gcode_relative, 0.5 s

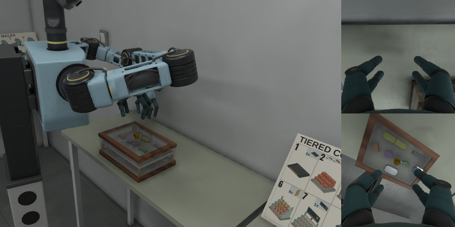R 314 -17 221, 2 -2 -100, 70 -71 3, 65, tips 18 -41 131, 19 40 131, -19 40 131, -19 -41 131. L 484 239 90, 0 0 -100, 24 -97 0, 64, tips 19 40 131, 19 -40 131, -19 -40 131, -19 40 131. Base. Camera -111 -1037 704, 46 80 -40, 88 -48 4

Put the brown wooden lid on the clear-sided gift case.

T1 G91 G1 X-0.2 Y0.3 Z1.4 A0.0 B0.0 C0.0 S65.7
T2 G91 G1 X0.0 Y0.0 Z0.0 A0.0 B0.0 C0.0 S64.9
